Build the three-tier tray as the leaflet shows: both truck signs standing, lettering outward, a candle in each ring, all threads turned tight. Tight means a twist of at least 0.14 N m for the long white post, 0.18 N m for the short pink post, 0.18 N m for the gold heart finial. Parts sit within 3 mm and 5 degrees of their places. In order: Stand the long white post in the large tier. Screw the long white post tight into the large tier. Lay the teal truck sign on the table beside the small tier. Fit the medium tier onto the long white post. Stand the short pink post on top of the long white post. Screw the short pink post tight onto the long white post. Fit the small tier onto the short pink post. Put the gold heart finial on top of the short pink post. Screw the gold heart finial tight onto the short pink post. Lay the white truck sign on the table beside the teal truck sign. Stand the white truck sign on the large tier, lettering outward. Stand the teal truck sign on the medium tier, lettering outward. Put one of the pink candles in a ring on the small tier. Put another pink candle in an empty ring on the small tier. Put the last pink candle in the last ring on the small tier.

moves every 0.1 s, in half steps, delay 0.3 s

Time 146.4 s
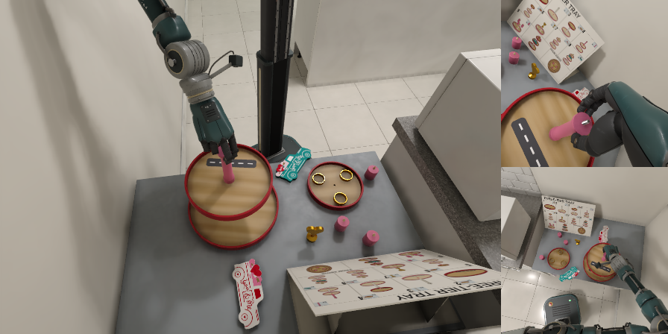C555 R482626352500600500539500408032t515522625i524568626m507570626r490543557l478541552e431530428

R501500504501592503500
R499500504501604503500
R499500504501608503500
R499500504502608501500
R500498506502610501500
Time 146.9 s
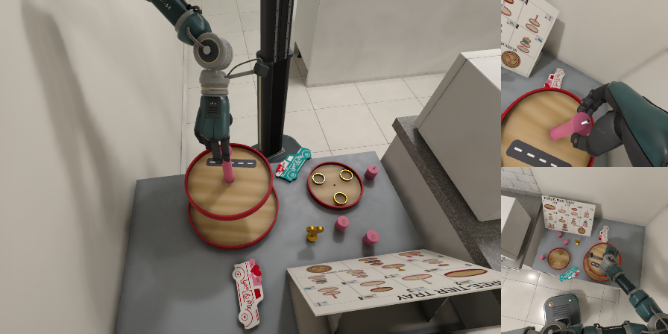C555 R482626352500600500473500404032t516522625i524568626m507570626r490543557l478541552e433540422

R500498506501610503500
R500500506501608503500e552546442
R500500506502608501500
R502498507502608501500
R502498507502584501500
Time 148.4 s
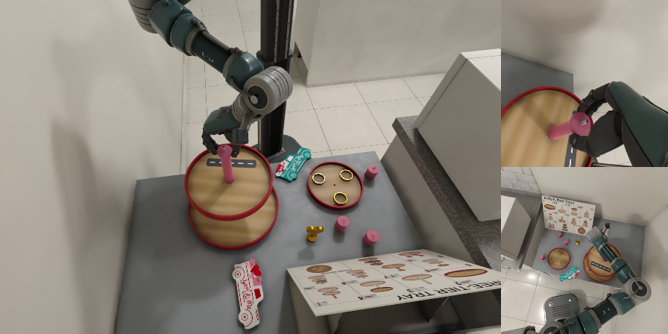C555 R482626353500600501404500529035t517520625i524570626m507569625r490543557l478541552e450559401

R501498503498398499500t499496500i500506500m500506500r500500502l500499502
R501496503500394500500t499498500r500500504l501498503
R501498503500394500500t499500500r500498506l501499505
R502498501500392500500t499501500r500499504
R504498501498392499500l500500503
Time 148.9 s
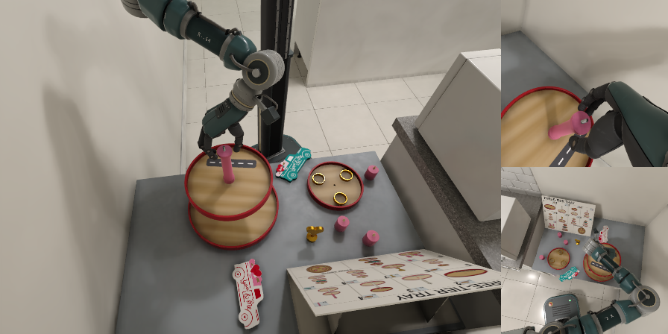C555 R481626352499600501415500447045t516516625i524576626m507576625r490542560l479539555e441552410

R503498503498392499500r500500502e465442564
R502498505498396499500i499499500l500500502
R501498503499402497500m499500500
R499498502501412498500r500499501
R500496500498436499500r500499501
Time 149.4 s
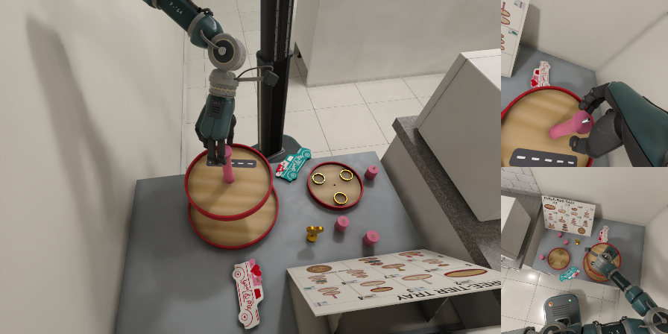C555 R482626352499600500485500401045t516517625i524577626m507577625r490541564l479539559e431537425

R500496500498458499500
R502500501501466498500r500500501
R501500503501468498500
R501500503498468499500
R501500503498468499500
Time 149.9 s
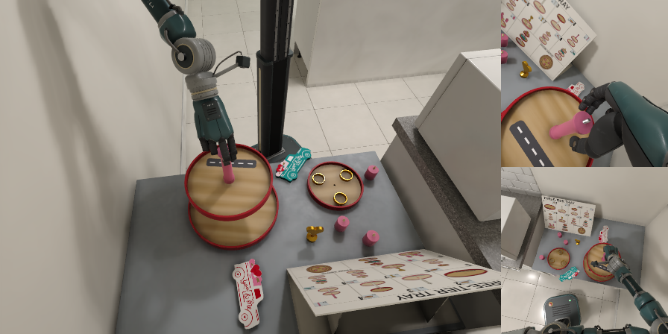C555 R482626352500600500539500408044t516517625i523576626m506577625r490540566l479539560e431530428

R501500503499468502500e502506494
R503498503499464502500
R505498504500462500500
R505498504500462500500
R505500504500462500500
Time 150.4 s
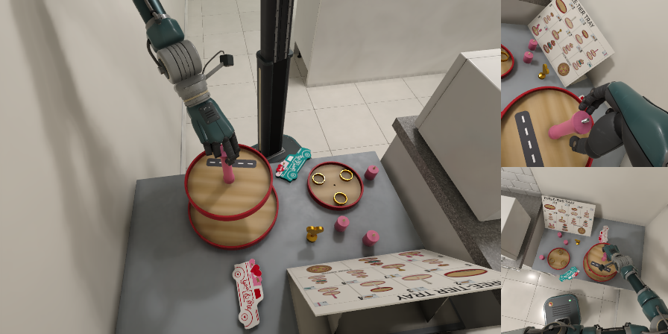C555 R481626352499600500564500423044t516517625i523576626m506577625r490540566l479539560e431530427

R505498504500458500500
R503498503500438500500
R501498503500414500500
R503500503500398500500
R503498503500392500500
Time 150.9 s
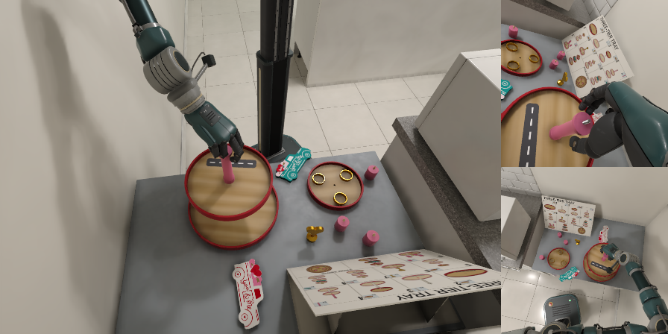C555 R482626352500600500589500454044t516517625i523576626m506577625r490540566l479539560e431537426

R501498503500392500500
R501500504499392502500
R501500504499392502500
R499500504499394502500e557536439
R499498504499426502500
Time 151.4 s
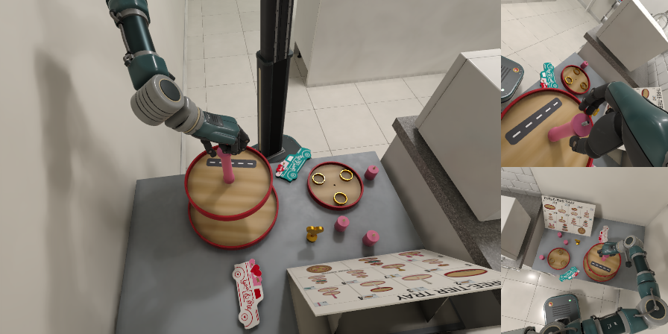C555 R482626352501600500589499545044t516517625i523576626m506577625r490540566l479539560e440550411

R499498504
R496500505501494503500
hold
R501500503499500502500
hold
